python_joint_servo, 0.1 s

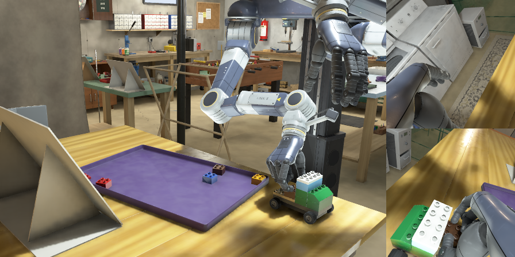R joints -35 45 -66 76 0 -80 97, 316 283 1023, 0 33 -94, 99 14 5, 10, tips 18 30 105, 17 65 108, 6 45 63, -11 43 56, -22 42 51. L joints 82 97 -64 115 69 -108 95, 405 401 1299, 15 -7 -99, -39 -92 1, 96, tips 15 12 123, 21 -106 124, 4 -106 125, -13 -107 122, -28 -104 102. Torso joints 751. Base. Camera 1008 854 1426, -54 -80 -27, -83 56 1
right.servo_j([-0.607, 0.782, -1.146, 1.334, -0.001, -1.391, 1.694])
right.gripper.move(0.010)
right.move_thumb(0.018, 0.030, 0.105)
right.move_index(0.017, 0.065, 0.108)
right.move_middle(0.006, 0.045, 0.063)
right.move_ring(-0.011, 0.043, 0.056)
right.move_little(-0.022, 0.042, 0.051)
left.servo_j([1.423, 1.694, -1.116, 2.013, 1.198, -1.880, 1.666])
left.gripper.move(0.096)
left.move_thumb(0.015, 0.012, 0.123)
left.move_index(0.021, -0.106, 0.124)
left.move_middle(0.004, -0.106, 0.125)
left.move_ring(-0.013, -0.107, 0.122)
left.move_little(-0.028, -0.104, 0.102)
torso.move(0.751)
base.move(0.000, 0.000, 0.000)

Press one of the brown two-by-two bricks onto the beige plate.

right.servo_j([-0.604, 0.777, -1.152, 1.339, -0.009, -1.394, 1.699])
right.gripper.move(0.000)
right.move_thumb(0.019, 0.043, 0.101)
right.move_index(0.020, 0.052, 0.102)
right.move_ring(-0.010, 0.043, 0.056)
left.servo_j([1.423, 1.697, -1.113, 2.015, 1.200, -1.883, 1.669])
